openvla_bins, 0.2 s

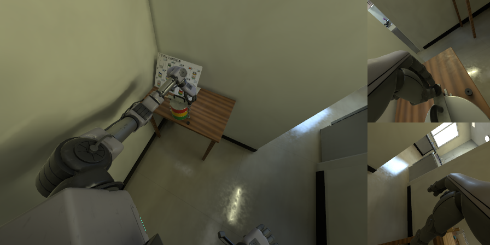R 318 511 545, 44 60 67, 78 -62 4, 96, tips 15 -12 123, 26 105 124, 5 106 125, -16 106 122, -40 102 103. L 40 -149 861, 0 49 87, -95 -28 16, 6, tips 13 -38 124, 21 -58 126, 5 -60 127, -11 -40 66, -27 -38 59. Base. Head 55 60. Camera 883, 0 -50 -87

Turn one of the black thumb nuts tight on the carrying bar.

128 128 128 128 128 128 255 128 128 128 128 128 128 128 128 128 128 128 128 128 128 128 128 128 127 127 128 129 25 130 129 128 128 129 127 128 127 128 128 128 128 128 128 128 128 128 128 128 128
